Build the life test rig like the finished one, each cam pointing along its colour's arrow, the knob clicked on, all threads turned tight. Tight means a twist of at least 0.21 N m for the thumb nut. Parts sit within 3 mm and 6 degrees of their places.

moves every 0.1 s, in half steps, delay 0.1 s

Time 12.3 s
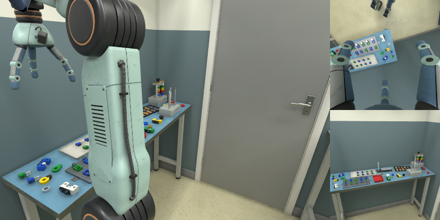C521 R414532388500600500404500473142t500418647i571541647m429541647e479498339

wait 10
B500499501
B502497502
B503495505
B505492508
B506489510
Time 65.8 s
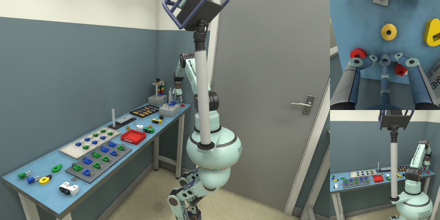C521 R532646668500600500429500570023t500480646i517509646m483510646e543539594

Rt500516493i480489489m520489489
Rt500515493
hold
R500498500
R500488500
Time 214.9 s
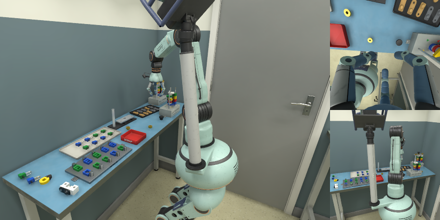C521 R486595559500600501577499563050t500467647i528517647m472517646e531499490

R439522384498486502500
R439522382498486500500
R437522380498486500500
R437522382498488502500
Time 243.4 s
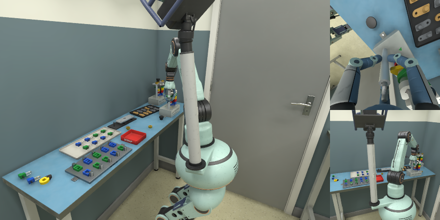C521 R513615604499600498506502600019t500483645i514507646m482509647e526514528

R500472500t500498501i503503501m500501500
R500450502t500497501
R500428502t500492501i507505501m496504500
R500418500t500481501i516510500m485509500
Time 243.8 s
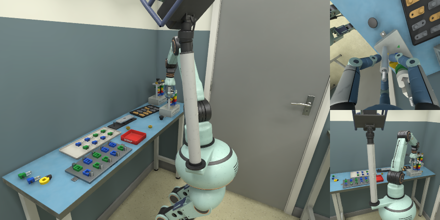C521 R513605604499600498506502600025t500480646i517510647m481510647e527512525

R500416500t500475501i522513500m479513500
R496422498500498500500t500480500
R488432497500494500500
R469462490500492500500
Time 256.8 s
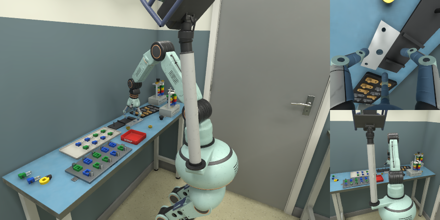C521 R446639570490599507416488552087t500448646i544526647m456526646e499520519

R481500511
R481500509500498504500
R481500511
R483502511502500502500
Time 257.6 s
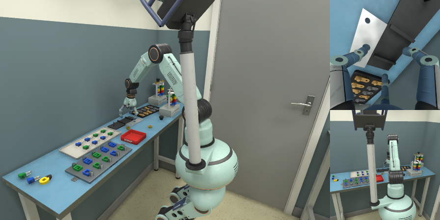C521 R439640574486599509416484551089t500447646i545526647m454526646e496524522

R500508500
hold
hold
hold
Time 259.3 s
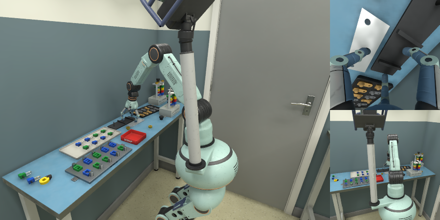C521 R443643572486599509416484551088t500449646i545526647m454526646e497523521

R510500495t500496501
R512500495
R512502493
R512502493t500496500
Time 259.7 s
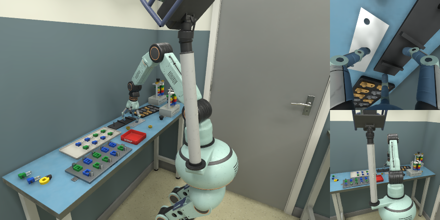C521 R445643571486599509416484552089t500448647i545526647m454526646e498522520

R508502495
hold
hold
R500492498t500496500
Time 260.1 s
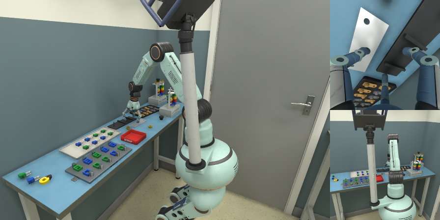C521 R446643570486599509416484551089t500448647i545526647m454526646e498521520

R502484498
R511482491498500496500
R525488484493500490500t500502500
R533496480491500485500
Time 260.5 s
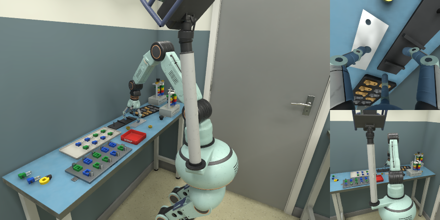C521 R448640568488599507415486552092t500444647i545526647m454526646e500519518

R531498482491500485500t500503500
R525498484491500489500
R517500489493502492500
R510500493498500494500
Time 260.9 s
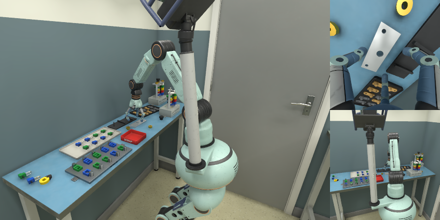C521 R454640564497600501415497552090t500447647i545526647m454526646e501519518

R504500498500500496500
hold
hold
R502510500498498500500
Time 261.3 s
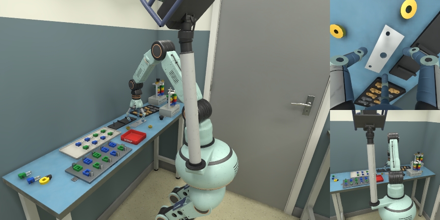C521 R455640564500600500415500553090t500447647i545526647m454526646e500519518

R502520500498496500500
R500524500500496500500
R500522500
R500514500
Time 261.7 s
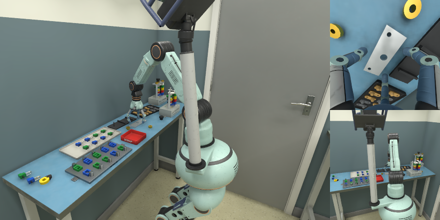C521 R455644564500600500414500551090t500447647i545526647m454526646e499521520

R500504500
hold
hold
R500502500
R500504500
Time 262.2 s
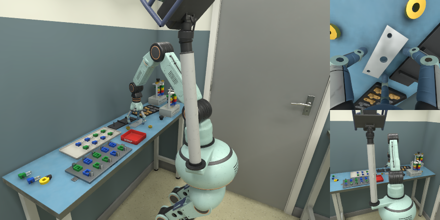C521 R455645564500600500414500551090t500447647i545526647m454526646e498521520

R500506500
R500506500
R500508500
R500508500
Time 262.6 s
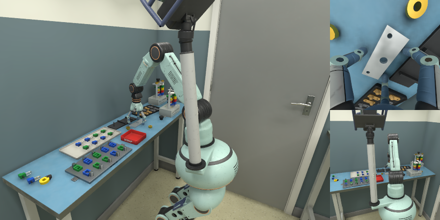C521 R455646564500600500414500551090t500447647i546526647m454526646e498522520

R500500500
hold
hold
hold
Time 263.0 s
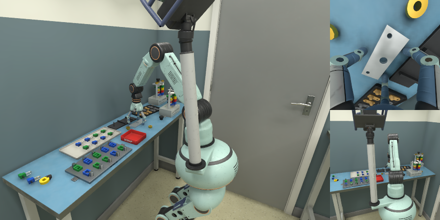C521 R455646564500600500414500551090t500447647i546527647m454526646e498522520

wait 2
R500502500
R500506500500500498500t500505500i495497500m505497500
Rt500511500i490494500m511494500
Rt500511499
Rt500512499i489494500m511494500
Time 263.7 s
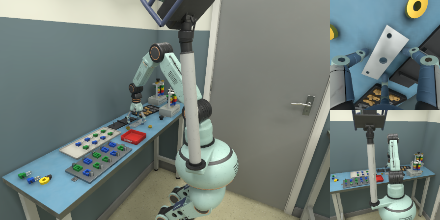C521 R455646564500600500414500551077t500456647i542524646m460523646e498522520

Rt500505500i490494500m509495500
Rt500499500i491495500m504497500
Ri496497500m504497500
Ri496497500m504497500
Ri496497500
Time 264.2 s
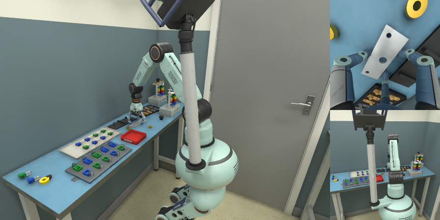C521 R455646564500600500414500551070t500455647i537521647m464521647e498522520

Rm504497500
Rm504497500
Ri496497500m504497500
Rm501499500
Ri496497500m500499500
Rt500504499i496497499m504497499
Rt500507499i492495498m509494498
Rt500510498i488493497m513492497
hold
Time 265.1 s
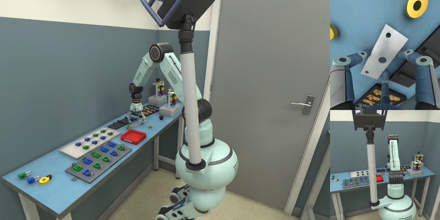C521 R455647564500600500414500551062t500456646i531520646m469520646e498522521

Rt500511499i491493498
Rm507493498
hold
R500496500
R500488500
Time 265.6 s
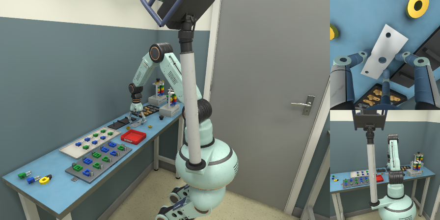C521 R455646564501600500414501551055t500456647i526519645m475519645e498522520

R500484500
R502484498t500505499i501497500m500496500
R500480500t500501501i507503503m492503503
R500478500t500499501
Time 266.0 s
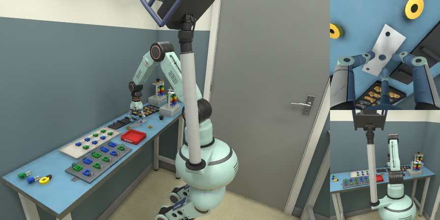C521 R455642564501600500414501551045t500465646i525514645m476514645e499520519

R500484500i506503502m493504502
hold
hold
Rt500498500i502501500m498501500
Rt500486500i512507500m488507500
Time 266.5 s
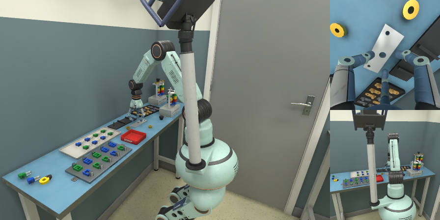C521 R455640564501600500414501551055t500464646i531518647m469518647e500519518

Rt500485500i513508500m487507500
hold
hold
hold
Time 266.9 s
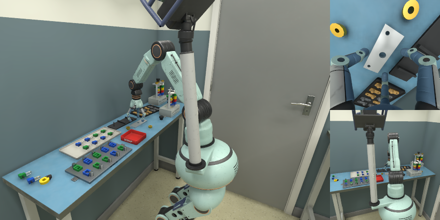C521 R455640564501600500414501551084t500450646i543525647m457525647e500519518

Rm499501500
R502504500
R502510500
R502514498
R504518498500500502500
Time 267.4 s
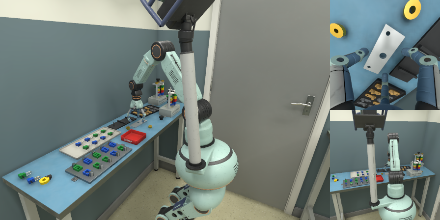C521 R456642564501600500414501551085t500450646i544525647m457525647e500520519

R502518498
R502516500
R500510500
hold
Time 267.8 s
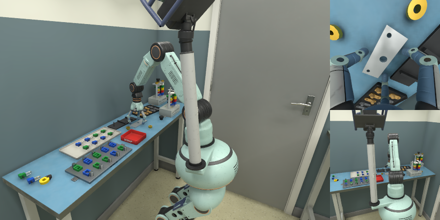C521 R456645563500600500414500551085t500450646i544525647m457525647e499521520

R500500500
hold
Rt500503500i498499500m502499500
R500502500i497498500m503498500
R500504500t500501500i499499500m501499500
R500506500t500502500i497498500m503498500
Rt500501500i499499500m501499500
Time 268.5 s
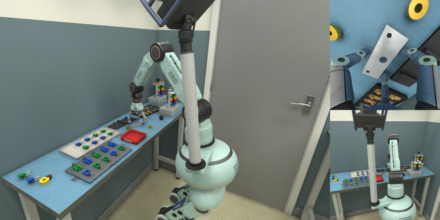C521 R456646564500600500414500551080t500452647i542524647m458524647e498522520

R500502500t500503500i497498500m503498500
Rt500505500i494496499m507496499
hold
Rt500499500i501500500m500500499
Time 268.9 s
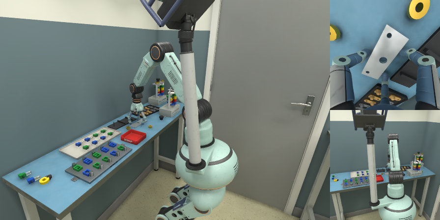C521 R456646564500600500414500551071t500456647i537522646m463522646e498522520

Rt500498500m497502500
Ri503502500m496502500
Ri502501500
R500506500i502501500
R500510500i501500500
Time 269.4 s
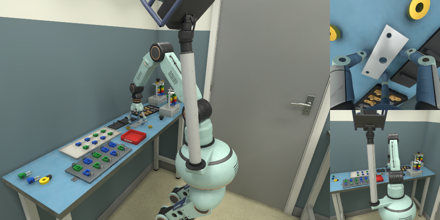C521 R456646564500600500414500551076t500454647i540523646m460523646e498522520

R500514500m500500501
R500516500
R500518500i500500501
Rt500501500m500500501
hold
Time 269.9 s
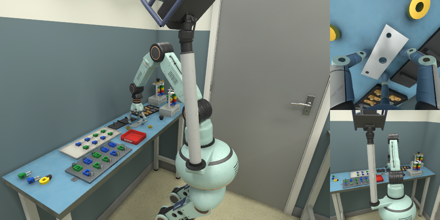C521 R456646564499600500414499551076t500454647i540522646m460523646e498522520

Ri500501501
hold
Rt500501501
Ri500501502m500500502
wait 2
R502520500t500502500
hold
R500516500
R500510500498500496500
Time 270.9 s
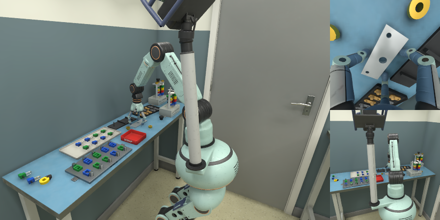C521 R456646564499600500414499551075t500454647i540523647m460523647e498522520

R500506500
R500504500t500499500i500502500
Rt500499500
R500504500m499500500
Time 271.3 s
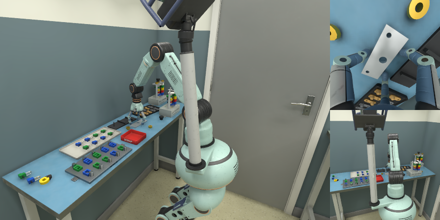C521 R456646564500600500414500551075t500455647i540523647m461523647e498522520

hold
Rm499500499
hold
Ri501500500
Rt500503500i499498500m502499500
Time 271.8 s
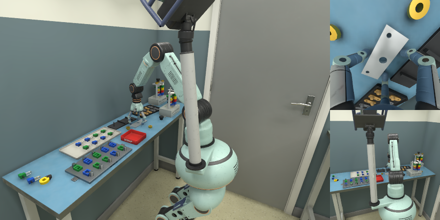C521 R456646564500600499414501551076t500454647i539524647m460523647e498522520

R500502500i497497500m503498500
Rt500506499i492495499m508495499
Rt500506499i492494499m508495499
Rt500507499i492495499m508495499
R500502500t500507499i494495499m506495499
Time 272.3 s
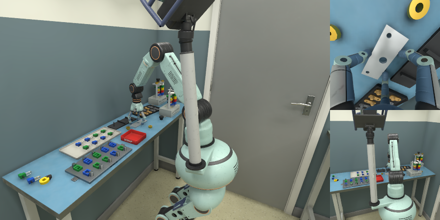C521 R456646564500600499414501551067t500457647i535521646m465521646e498522520

R500502500502502500500i494495499m505495499
Ri496496499m504496499
R500502500500500500500t500506499i497497499m502497499
Rt500505500i499497500m501497500
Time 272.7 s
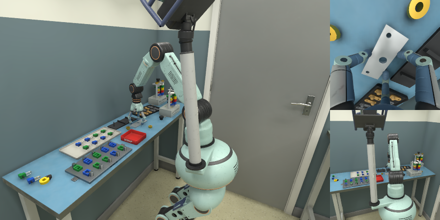C521 R456646564500600500414500551064t500457647i533521646m468521646e498522520

Rt500504499i500498500m500498500
Ri501498500m499498500
R500506500t500503499m499498500
R500510500
R500514500t500506500i498496500m502496500
R502514500500500500500t500509499i495495499m505495499
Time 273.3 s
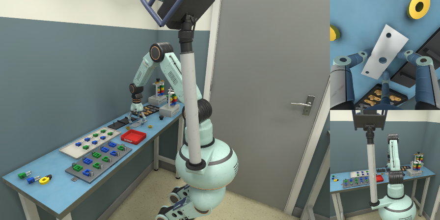C521 R456647564500600500414500551065t500457646i533521646m467521646e498522520

R502516500m506495499
Rt500509499i494495499
Rt500509499
hold
R500518500
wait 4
R500512500
R500508500
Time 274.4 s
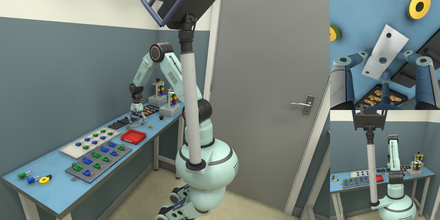C521 R456647564501600500414500551063t500457646i532521645m468521645e498522520

R500506500500500502500
R500504500
R500500500
R500498500
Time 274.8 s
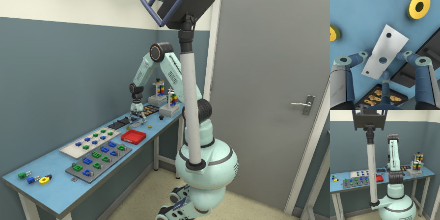C521 R456646564500600500414500551061t500457646i530521645m470521646e498522520

R500496500
R500496500
R500494500
R500496500t500506499i500497500m500497500
